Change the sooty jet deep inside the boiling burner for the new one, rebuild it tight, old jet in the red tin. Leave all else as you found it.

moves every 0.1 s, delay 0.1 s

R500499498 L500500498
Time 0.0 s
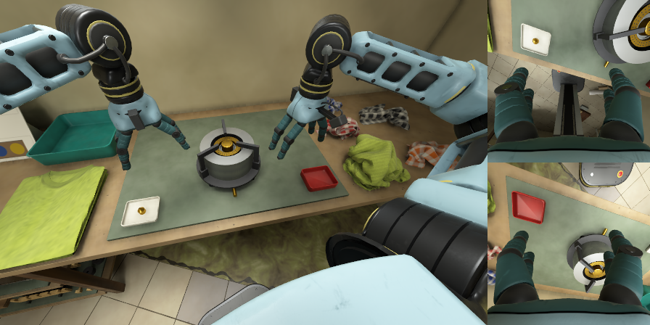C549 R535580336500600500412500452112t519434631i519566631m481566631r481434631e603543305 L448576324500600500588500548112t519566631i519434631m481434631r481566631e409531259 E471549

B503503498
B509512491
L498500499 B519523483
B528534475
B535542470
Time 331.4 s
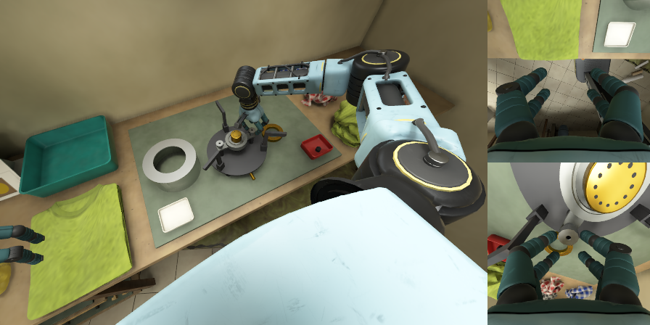C559 R510635372515598516411506545032t518476631i519524631m481523631r481477631e569559334 L399590252502600501589498546062t519539631i519461631m481461631r481539631e386549177 E466559

R491500500497424505500
R491499498497424504500
R492499495497424504500
R494499495498437504500
R497499496499460503500
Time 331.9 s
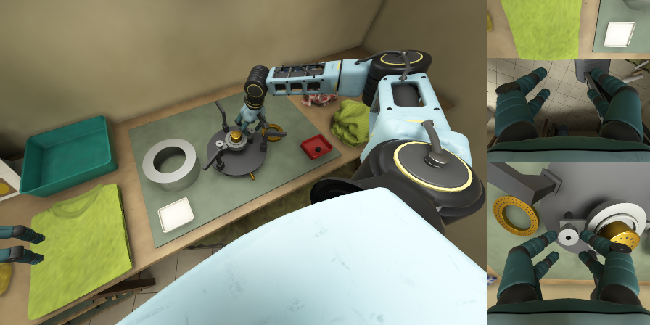C559 R506636371490599513419500441031t518476631i519524631m481524631r481476631e576558332 L399590252502600501589498546062t519539631i519461631m481461631r481539631e386549177 E466559

hold
hold
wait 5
R501500499
hold
hold
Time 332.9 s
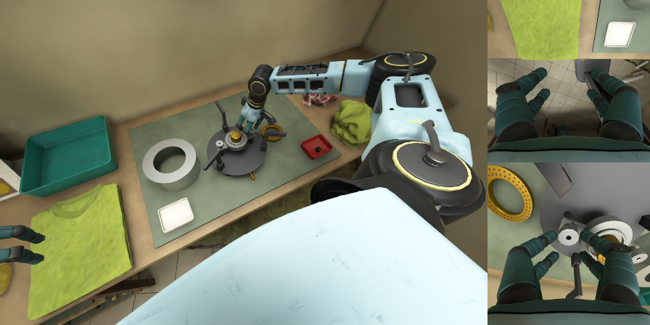C559 R505636371485598510436498424031t518476631i519524631m481524631r481476631e578558331 L399590252502600501589498546062t519539631i519461631m481461631r481539631e386549177 E466559

Rt500505500i500495500m500495500r500504500
hold
Rt500505500i500495500m500495500r500504500
Rt500501500i500499500m500499500
Rt500508497i500488496m500489496r500511496
Rt500516494i500476490m500478491r500522491
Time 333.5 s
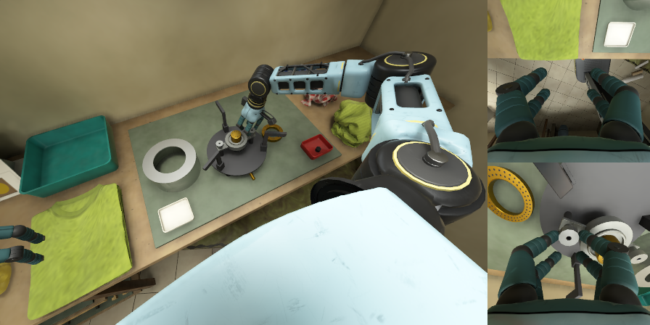C559 R505636371485598510436498424026t518480632i519521631m481519631r481480631e578558331 L399590252502600501589498546062t519539631i519461631m481461631r481539631e386549177 E466559

Rt500522490i500468484m500472485r500528486
Rt500520491m500481489r500519490
R502499500501513500500t500520492i500471486m500487493r500513493
R504499501502536498500t500518494i500473488m500489495r500511495
R506499502502558496500t500517494i500474489m500490496r500510496e490498505
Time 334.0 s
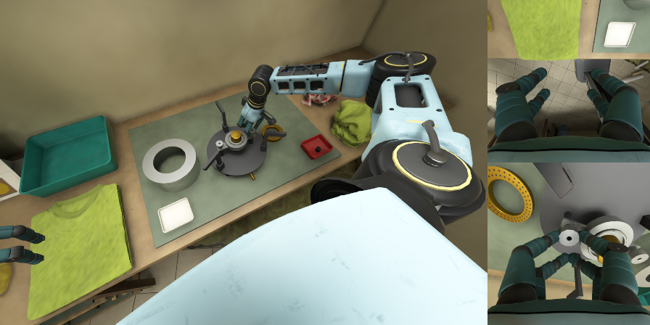C559 R505636371486598510433498426021t518482630i519519631m481505626r481494626e578558331 L399590252502600501589498546062t519539631i519461631m481461631r481539631e386549177 E466559

R508499502503570496500t500516494i500475490m500491496r500509496
R509499501503575496500t501514495i500478491m500493497r500506497
R510499499503576495500t501512496i500481493m500496498r500503498
R510499497503577495500t500511496i500484494m500498499r500501499
R510499495503576495500t500510497i500485495m500499500r500501500e477503508
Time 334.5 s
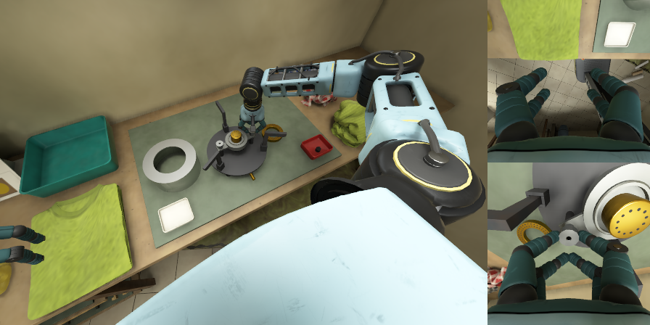C559 R509636372506598518401504510022t519481631i519519631m481506627r481494627e573559333 L399590252502600501589498546062t519539631i519461631m481461631r481539631e386549177 E466559

R509498493503576495500t500509497i500486496m500501500r500500501e478502507
R507498492503576495500
R505499491503576495500t500508497i500487496m500501500r500499500
R503499490503576495500i500488496
R502499490503576495500t500507498i500488497m500501501r500498501e486505503
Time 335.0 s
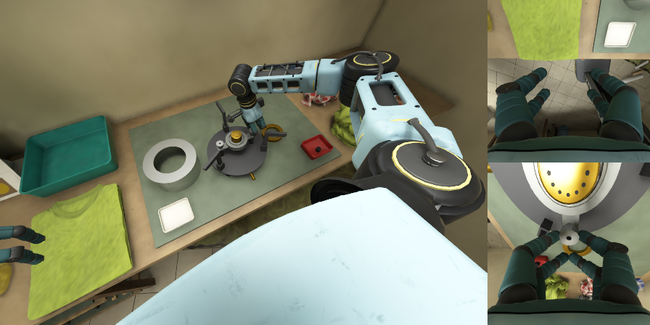C559 R512636369526597503464507593022t519481631i519520631m481507627r481492628e565561335 L399590252502600501589498546062t519539631i519461631m481461631r481539631e386549177 E466559

R500499490503576495500t500508498i500487496r500499500
R498499491503576495500t500509497i500485495m500499499r500502499
R496499491503577495500i500486495m500498499r500502499
R497499494501550497500t500504499i500493498m500499500r500501500
R501499499500503500500t500499500i500501500m500501501r500499501
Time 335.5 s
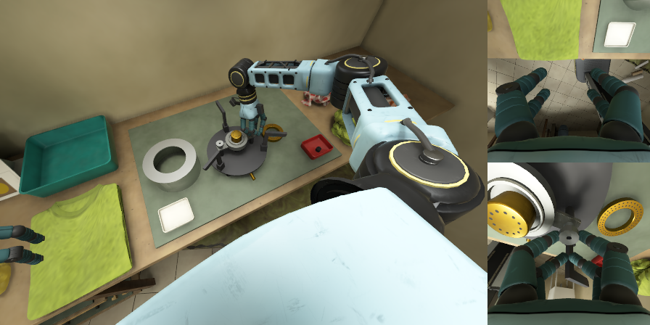C559 R512635365521595478568502574022t519482631i519520631m481507627r481492627e562563336 L399590252502600501589498546062t519539631i519461631m481461631r481539631e386549177 E466559

R505499503499459503500t500498500i500502500m500503501r500497501e496495502
R506500506498435504500t500496500i500504500m500505501r500495501
R505500507498426504500t500496500i500505500m500510501r500490501
R502500508497424504500t500496500i500504500m500511502r500489502
R500500509497424504500t500499500i500501500m500510502r500491502
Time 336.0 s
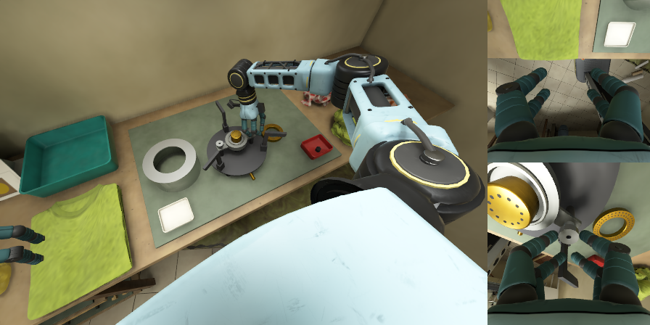C559 R512635367526596486533504594030t519477631i519524631m481512629r481487629e562562336 L399590252502600501589498546062t519539631i519461631m481461631r481539631e386549177 E466559

R498500509497424504500i500499500m500507502r500494502e511493498
R497500508497424505500r500496501e515492497
R496500506497424505500e518491496
R494500504497424504500m500502500
R492500503498424505500r500499500
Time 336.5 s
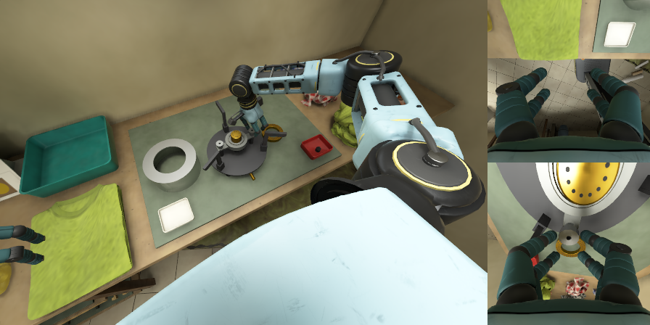C559 R511636371521597511430507572032t519476631i519524631m481523631r481477631e567560335 L399590252502600501589498546062t519539631i519461631m481461631r481539631e386549177 E466559

R492500501498424505500m500501500
R492500500497424505500
R492499498497424504500
R492499496497424504500e513497494
R494499496498437504500t500506500i500495500m500495500r500505500e507496497
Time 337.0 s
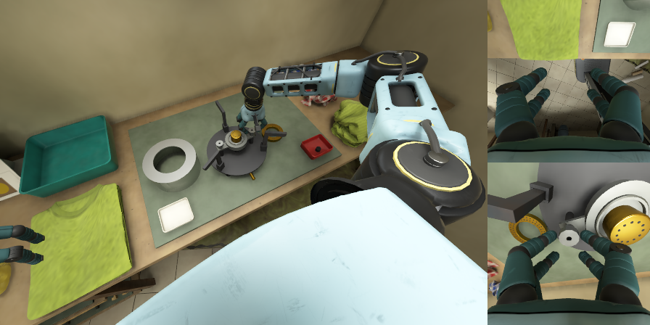C559 R507636372497599517405502470032t519476631i519524631m481524631r481477631e575558332 L399590252502600501589498546062t519539631i519461631m481461631r481539631e386549177 E466559

R496499497499460503500e504498498
Rt500506500i500495500e502499499
Rt500504499i500495499m500496499r500504499
Rt500511495i500482493m500485494r500515494
Rt500518492i500472487m500475488r500525488
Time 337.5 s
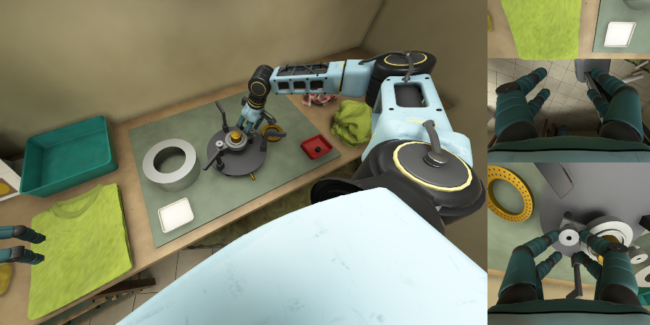C559 R505636371485598510436498423025t519480632i519521632m481519631r481482631e578558331 L399590252502600501589498546062t519539631i519461631m481461631r481539631e386549177 E466559

R502500500501513499500t500518492i500471486m500478489r500522489
R504499501502536498500t500519493m500486494r500514494
R506499502502558497500t500517493i500473488m500489495r500511495
R508499502503571496500t500516494i500474489m500490496r500509496
R509499501503575495500t500515494i500476490m500492496r500508496e482501508
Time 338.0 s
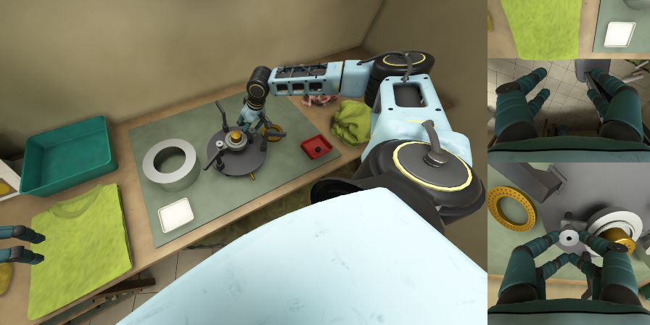C559 R506636371491599515415500447021t519482630i519519631m481506626r481495626e577558331 L399590252502600501589498546062t519539631i519461631m481461631r481539631e386549177 E466559

R510499499503576495500t500514495i500478491m500493497r500506497e478502509
R510498497503577495500t500513495i500479492m500495497r500505497e477501509
R510498495503577495500t500513496i500481493m500496498r500504498
R508498493503577495500t500512496
R507499492503576495500i500482493m500497498r500503498
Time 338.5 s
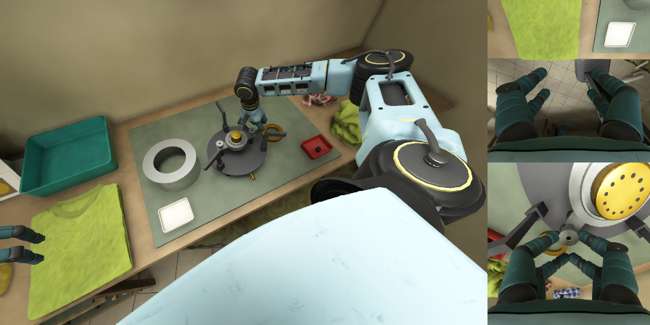C559 R511636371516598514415506552022t518482631i519519631m481506627r481494626e569559334 L399590252502600501589498546062t519539631i519461631m481461631r481539631e386549177 E466559

R505499491503576495500t500511496i500483494m500497499r500503499
R504499490503576495500m500498499r500502499e482506504
R502499490503576495500i500484495e486504503
R500499490503576495500e490503502
R498499490503576495500t500510497m500498500r500502500
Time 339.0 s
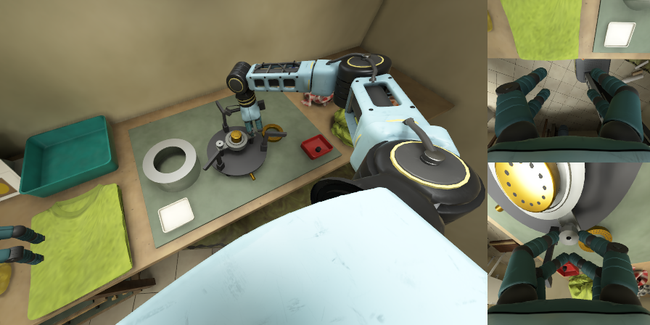C559 R513636368527596492508506600022t519481631i519519631m481507627r481494627e562562336 L399590252502600501589498546062t519539631i519461631m481461631r481539631e386549177 E466559

R496499491502576495500
R498499494501550497500t500505499i500492498m500499500r500501500
R501499499500503500500t500499500i500500499m500500499r500500499
R505500503499460503500t500498500i500502500m500502500r500498500
R506500506498434504500t500496500i500504500m500504500r500496500e496494502
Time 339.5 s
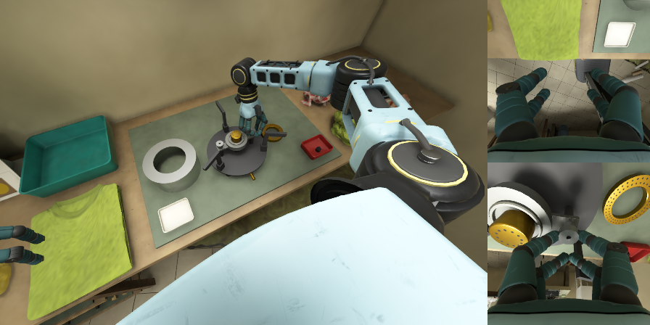C559 R511635364519595475579501562023t519480631i519520631m481507627r481493627e562563335 L399590252502600501589498546062t519539631i519461631m481461631r481539631e386549177 E466559

R505500507497426504500i500504500m500504500r500496500
R502500508497424504500i500503500
R500500509497424505500i500501500m500508502r500492502
R499500508497424505500m500510503r500490503
R497500508497424505500m500510503r500490503e515493497
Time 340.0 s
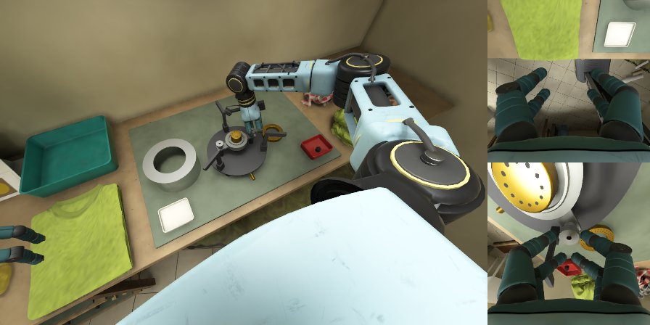C559 R513636368528596497490507599032t519476631i519524631m481513628r481488628e563562336 L399590252502600501589498546062t519539631i519461631m481461631r481539631e386549177 E466559

R495500506498424504500r500493502e517493496
R493499505498424505500m500504501e519492495
R492500503497424504500r500497501
R492500502497424505500
R492500500497424505500
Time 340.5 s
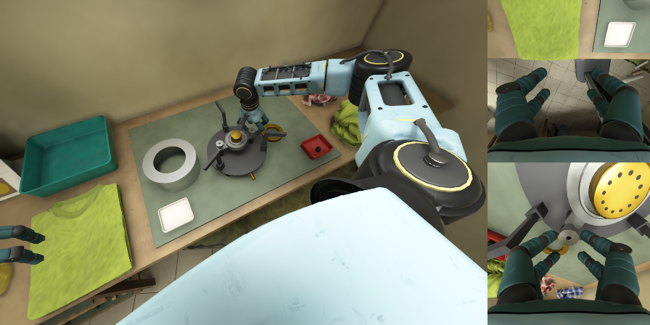C559 R510636372512598517406505535032t519476631i519524631m481522631r481478631e571559334 L399590252502600501589498546062t519539631i519461631m481461631r481539631e386549177 E466559

R492499497497424505500
R493499495498424505500
R494499495499437504500m500501500e507497497
R496499497499460503500
hold
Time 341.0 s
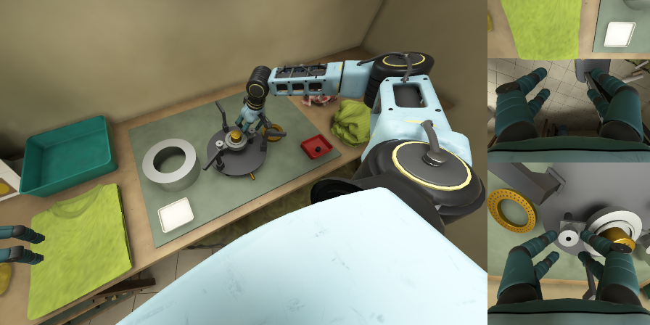C559 R506636371488598512424499434031t519476631i519524631m481523631r481476631e577558331 L399590252502600501589498546062t519539631i519461631m481461631r481539631e386549177 E466559

hold
hold
hold
Rt500506500i500496500m500496500r500505500
R501500499
Rt500505500i500496500m500496500r500505500
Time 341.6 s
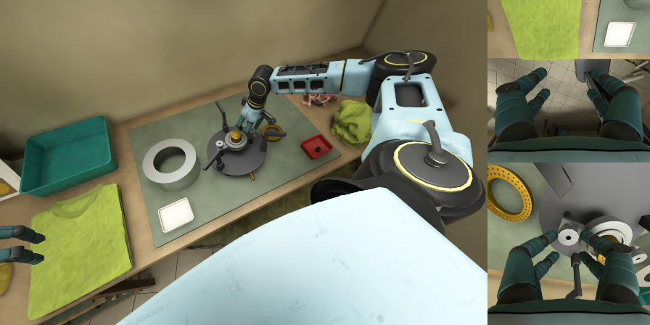C559 R505636371485598509436497423029t519478631i519523631m481523631r481477631e578558331 L399590252502600501589498546062t519539631i519461631m481461631r481539631e386549177 E466559

Rt500500499i500501500m500496500r500503500
Rt500506498i500493498m500495499r500506498
Rt500514495i500481493m500484494r500517493
Rt500521491i500471486m500474487r500527486
Rt500522490i500470485m500477487r500524487
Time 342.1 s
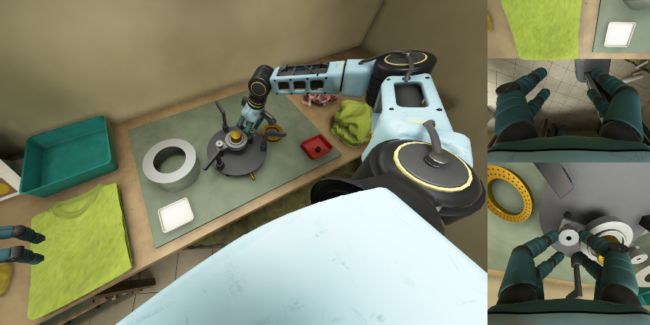C559 R505636371485598509436497423023t519481631i519520631m481514629r481487629e578558331 L399590252502600501589498546062t519539631i519461631m481461631r481539631e386549177 E466559

R501499499501504500500t500521492i500471487m500486493r500514493
R503499500501524498500t500514495i500480492m500494498r500505498
R505499502502548497500t500508498i500489497m500503502r500497502
R507499502502566496500i500490497m500503502r500496502
R509499502503574496500i500488497m500501501r500498501
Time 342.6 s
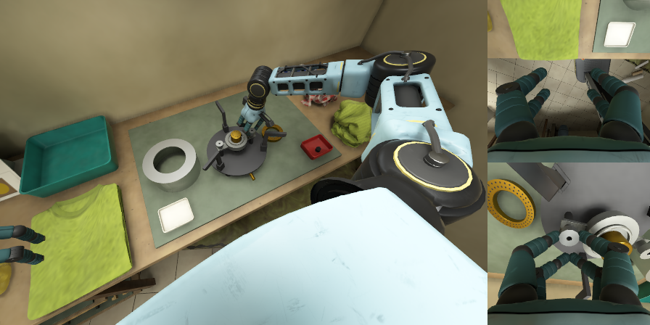C559 R506636371489599513420499440022t518482631i519520630m481507627r481494627e577558331 L399590252502600501589498546062t519539631i519461631m481461631r481539631e386549177 E466559

R510499500503576495500t500510497i500487496m500499499r500501499e481502508
R510499499504576495500i500486496r500502499e477503509
R509499497504576495500m500498499r500502499e476501509
R509499495504576495500
R507499493503577495500
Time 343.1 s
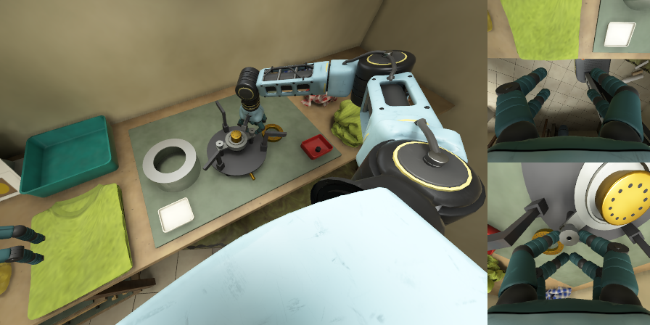C559 R510636372513598516409506541022t518482631i519520631m481508627r481493627e570559334 L399590252502600501589498546062t519539631i519461631m481461631r481539631e386549177 E466559

R506499492503577495500i500487496m500500501
R504499491503577495500t500509497i500488496m500501500r500499500
R503499490503576495500i500489497r500499501e485505503
R501499490503576495500t500508498m500502500r500498501
R499499490503576496500i500490497
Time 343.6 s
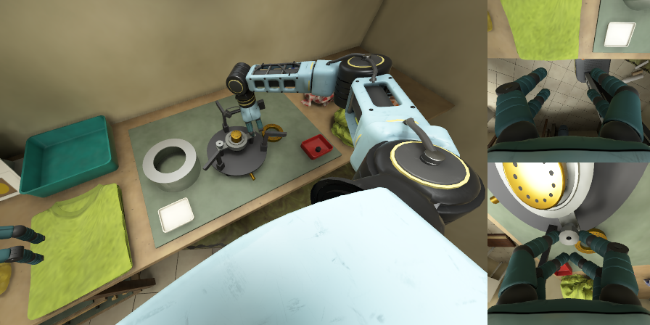C559 R512636368528596495497506600022t518482631i519520631m481509627r481493627e563562336 L399590252502600501589498546062t519539631i519461631m481461631r481539631e386549177 E466559

R497499491503576496500
R496499493503568496500t500506498i500492498
R499499497501527498500t500502499i500497499e499500500
R503499501499480501500t500499500i500501500
R506500505498444503500t500497500i500503500m500503500r500497500
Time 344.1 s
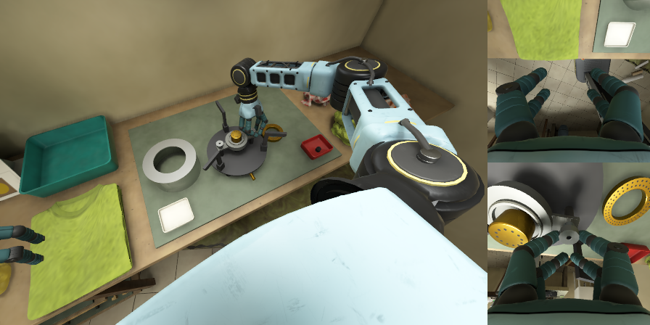C559 R511635364518595475580500560023t518481631i519520631m481510628r481492628e562564335 L399590252502600501589498546062t519539631i519461631m481461631r481539631e386549177 E466559

R506500507497429504500t500495500i500505500m500505500r500495500
R504500508497425504500i500506500m500509502r500489502e503494500
R502500508497424505500i500503500m500509503r500489503e506493500
R499500508497424505500i500499500m500508502r500491502e510491499
R498500508497424505500t500500499m500505501r500494501
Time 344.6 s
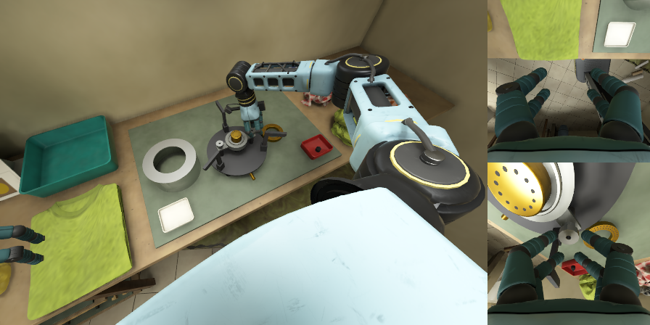C559 R513636368528596494500506600034t518476631i519526631m481518629r481483629e562562336 L399590252502600501589498546062t519539631i519461631m481461631r481539631e386549177 E466559

R496500507497424504500t500501500m500503501r500496501
R494500506498424504500m500502501
R493500504498424505500
R492500503497424505500e520496493
R492499500497424505500e519494493
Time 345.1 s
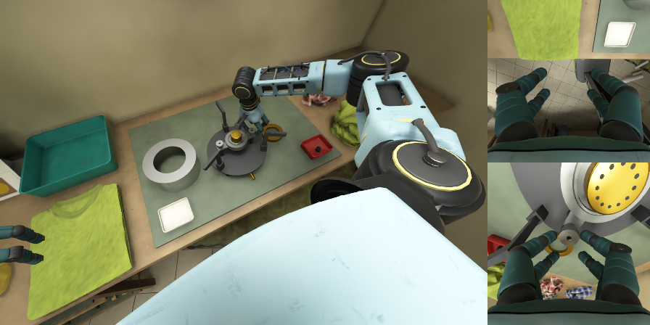C559 R510636372515598516411506545032t518476631i519524631m481523631r481477631e570560334 L399590252502600501589498546062t519539631i519461631m481461631r481539631e386549177 E466559

R492499499497424504500
R492499496498424505500
R492500495498428505500t500506500i500495500m500495500r500505500
R495499496499448504500
Rt500505500i500495500m500495500r500505500
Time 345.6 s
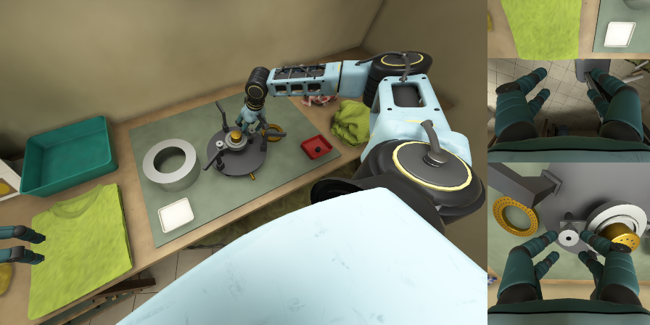C559 R506636371489599513419499441029t518478631i519523631m481523631r481477631e577558331 L399590252502600501589498546062t519539631i519461631m481461631r481539631e386549177 E466559

Rt500503499i500498499m500498499r500503499
R500500499500497500500t500510496i500486495m500488495r500512495
Rt500516493i500477490m500479491r500521491
R500499499500504499500t500517493i500475489m500479491r500520491
R503499500501524498500i500475489
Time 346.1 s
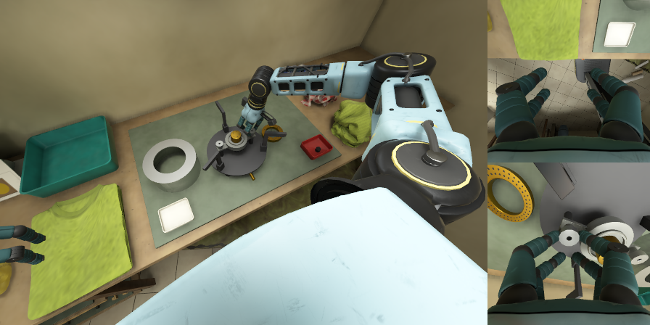C559 R505636371485598510436498423022t519482631i519520631m481509627r481491627e578559331 L399590252502600501589498546062t519539631i519461631m481461631r481539631e386549177 E466559

R505499502502546497500t500515495i500477491m500492497r500508497e493497504
R507499502502563496500t500514495i500479492m500494498r500506498
R508499502503570496500t500513496i500481493m500495498r500505498
R509499500503573496500t500511496i500483494m500497499r500503499
R510498499503574496500t500510497i500485496m500499500r500501500
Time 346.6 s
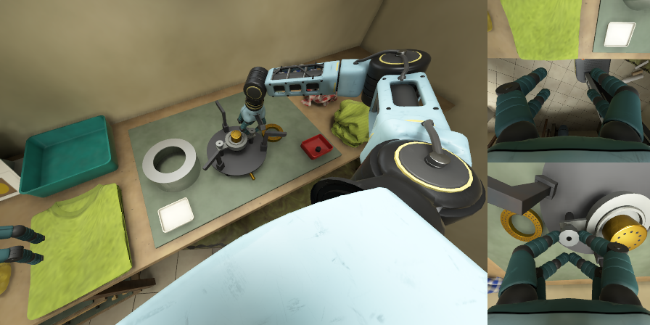C559 R507636372498598517403502474021t518482631i519519630m481506627r481494627e575558332 L399590252502600501589498546062t519539631i519461631m481461631r481539631e386549177 E466559

R509498497503574496500t500509497i500487496m500501500r500499500
R508499496503566496500t500506498i500491497m500501500r500499500e479503507
R504499498502526498500t500502499i500497499r500501500
R499499500500481500500t500499500i500501500r500500499
R495500502498446503500t500497500i500503500m500502500r500498500
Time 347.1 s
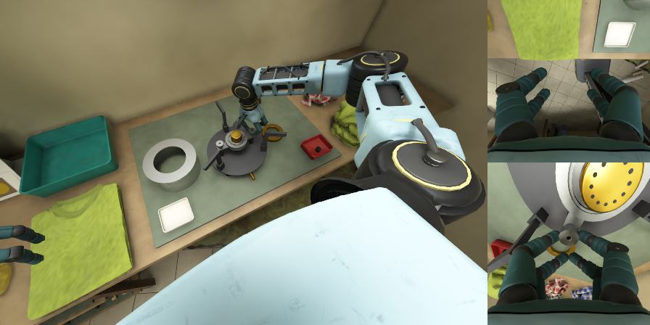C559 R511636371518597513422506562023t518481631i519520631m481508627r481492627e568560334 L399590252502600501589498546062t519539631i519461631m481461631r481539631e386549177 E466559

R493500502497432504500t500496500i500505500m500504500r500495500
R492500500497428504500t500495499i500505500m500511502r500489502
R492499498498427505500t500498500m500512503r500488503e516494494
R492499496498427505500i500499500m500511503r500490503
R493499495498430505500r500493502
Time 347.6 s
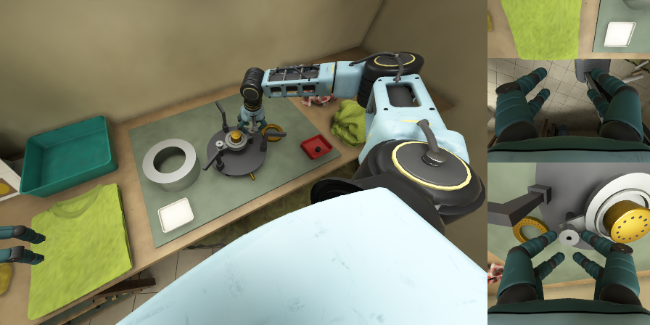C559 R507636372499598517402503478033t518476631i519525631m481516629r481484629e575559332 L399590252502600501589498546062t519539631i519461631m481461631r481539631e386549177 E466559

R495499496499450503500m500504501
hold
hold
hold
Rm500501500
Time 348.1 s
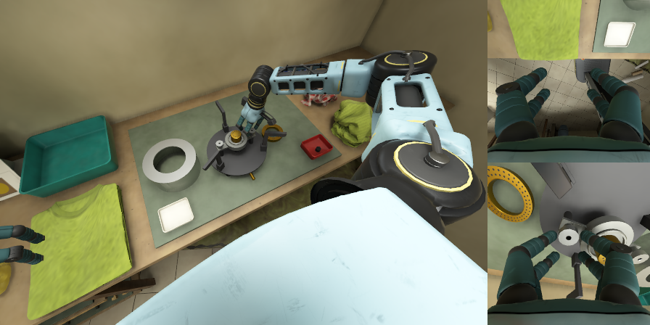C559 R505636371485598510435498424032t518476631i519524631m481523631r481477631e578558331 L399590252502600501589498546062t519539631i519461631m481461631r481539631e386549177 E466559

R501500499500500500500
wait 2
Rt500506499i500491500m500496500r500504500
Rt500506499
Rt500505500i500496500m500496500
Rt500499500i500501499m500496500r500504500
Ri500501499m500496500r500504500
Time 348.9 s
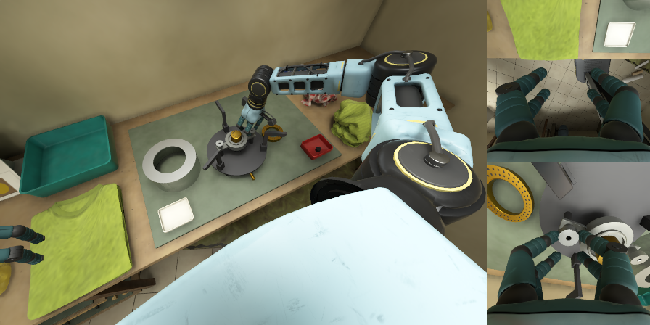C559 R505636371485598510436498424024t518480631i519520631m481520631r481480631e578558331 L399590252502600501589498546062t519539631i519461631m481461631r481539631e386549177 E466559

Ri500501500m500496501
Rt500507498i500490497m500492497r500507497
Rt500520492i500471487m500475487r500525487
Rt500530485i500458473m500462473r500538474
Rt500531482i500455468m500466473r500534474
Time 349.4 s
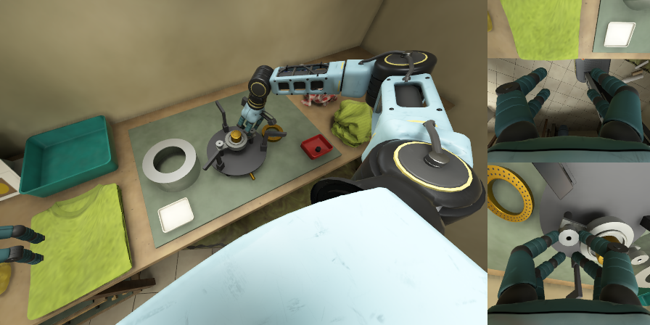C559 R505636371485598510436498424021t518481630i519519630m481508628r481491627e578558331 L399590252502600501589498546062t519539631i519461631m481461631r481539631e386549177 E466559

R502499500500513499500t500531482m500469475
R504499501501536498500t500531483m500469476
R506498502502557497500i500455467r500530476
R508498502503569496500
R509498501503573495500e482500508
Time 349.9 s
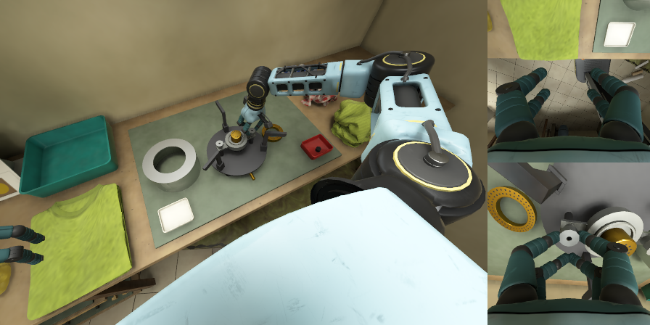C559 R506636371491599514415500447019t518483630i519518630m481505626r481495626e577558331 L399590252502600501589498546062t519539631i519461631m481461631r481539631e386549177 E466559

R509498499503575495500
R510498497503575495500
R509498495503575495500t500530483i500456468m500470476r500529477
R508498495503567495500
R506498495502553496500i500456470m500470477r500529478
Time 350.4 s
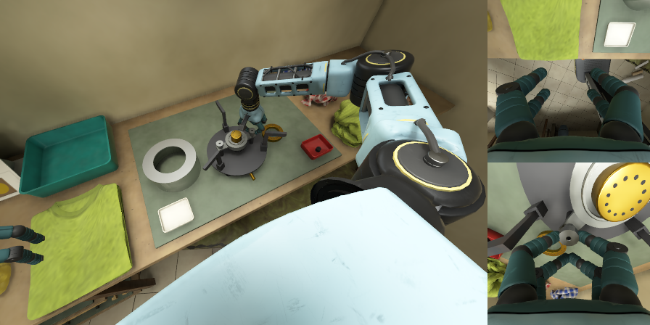C559 R510636371515598515413506549020t518482630i519518630m481505626r481495626e570559334 L399590252502600501589498546062t519539631i519461631m481461631r481539631e386549177 E466559

R504498495502539497500e486502504
R504498496501532498500e490499503
R503498496501529498500
R503498496500528498500
R502498496500528498500
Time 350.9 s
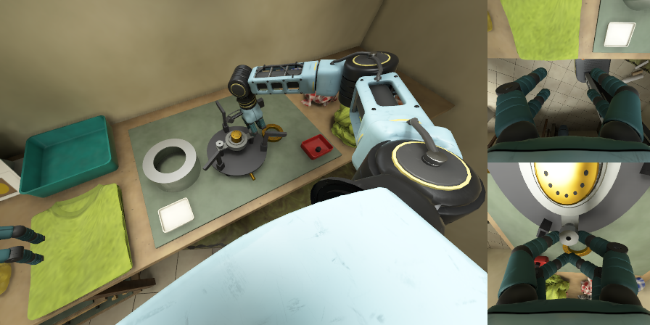C559 R512636370525597505459506591020t519482630i519518630m481505626r481495626e565561335 L399590252502600501589498546062t519539631i519461631m481461631r481539631e386549177 E466559

R502498495500528498500
R502498495500528498500
R502498495501528498500
R502498495501528498500
R501498495501528499500
